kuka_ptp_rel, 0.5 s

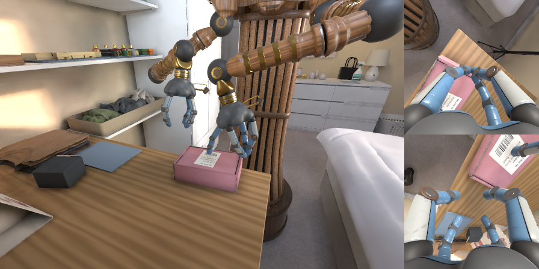R joints 73 56 -93 134 48 -105 64, 544 -286 949, 23 -5 -97, 95 -20 24, 80, tips 0 -50 179, 50 0 179, 0 50 179, -49 0 179. L joints 13 85 -109 97 79 -93 -9, 605 15 900, 3 36 -93, 9 93 36, 131, tips 0 10 179, 13 -1 181, -1 -141 160, -13 0 181. Torso joints 373. Base. Camera 1193 99 1235, -84 -35 -42, -38 92 -1

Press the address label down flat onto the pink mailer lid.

R: PTP_REL {A1 0.04, A2 -0.03, A3 -0.07, A4 -0.06, A5 -0.05, A6 0.07, A7 -0.06}
R: GRIP(79.5)
L: PTP_REL {A1 3.31, A2 3.03, A3 1.14, A4 3.66, A5 1.95, A6 -0.96, A7 -0.61}
L: GRIP(130.9)
L: SET_middle({middle_x 1.2, middle_y 1.1, middle_z 1.5})
SET_base({forward -0.1, left 0.0, turn_left 0.03})
